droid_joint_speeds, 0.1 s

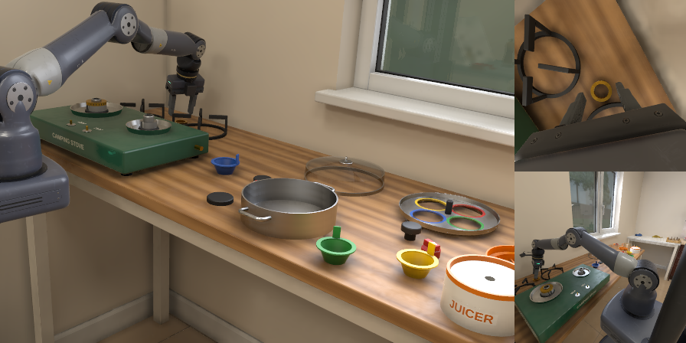R joints -17 74 26 16 73 -68, 710 262 894, 5 29 -96, 99 -16 0, 58. Torso joints 508. Base. Camera -388 -1279 1350, 65 69 -33, 74 -67 5

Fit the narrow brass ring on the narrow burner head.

[0.00, 0.08, 0.07, 0.01, -0.15, -0.05, 0.47, 0.000, 0.000, 0.000, 0.00]
